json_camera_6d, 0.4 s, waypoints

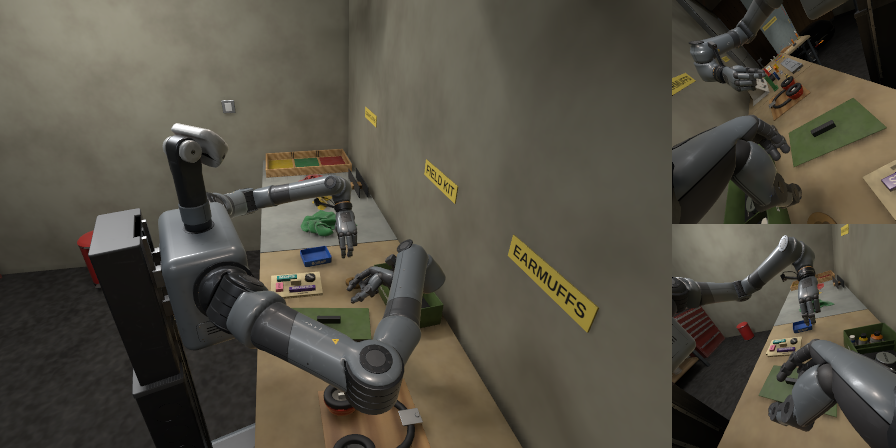R 51 192 1019, -77 61 18, -7 -36 93, 18, tips 17 23 124, 26 70 125, 6 44 75, -13 41 67. L 28 91 1318, 4 90 43, -21 -41 89, 46, tips 17 -16 123, 26 -78 125, 6 -78 125, -13 -41 67. Base. Camera 1709, -1 -88 -48
{"right": {"position": [0.051, 0.192, 1.019], "rotation": [-0.633, -0.705, -0.321, -0.073, -0.358, 0.931], "gripper": 0.018, "thumb": [0.017, 0.023, 0.124], "index": [0.026, 0.070, 0.125], "middle": [0.006, 0.044, 0.075], "ring": [-0.013, 0.041, 0.067]}, "left": {"position": [0.028, 0.091, 1.318], "rotation": [-0.976, 0.128, -0.176, -0.214, -0.413, 0.885], "gripper": 0.046, "thumb": [0.017, -0.016, 0.123], "index": [0.026, -0.078, 0.125], "middle": [0.006, -0.078, 0.125], "ring": [-0.013, -0.041, 0.067]}, "base": [0.000, 0.000, 0.000]}

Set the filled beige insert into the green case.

{"right": {"position": [0.078, 0.193, 0.987], "rotation": [-0.629, -0.705, -0.329, -0.085, -0.358, 0.930], "gripper": 0.018, "thumb": [0.017, 0.023, 0.124], "index": [0.025, 0.070, 0.125], "middle": [0.006, 0.044, 0.075], "ring": [-0.013, 0.041, 0.067]}, "left": {"position": [0.029, 0.091, 1.318], "rotation": [-0.979, 0.122, -0.165, -0.202, -0.417, 0.886], "gripper": 0.046, "thumb": [0.017, -0.016, 0.123], "index": [0.026, -0.078, 0.125], "middle": [0.006, -0.078, 0.125], "ring": [-0.013, -0.041, 0.066]}, "base": [0.000, 0.000, 0.000]}
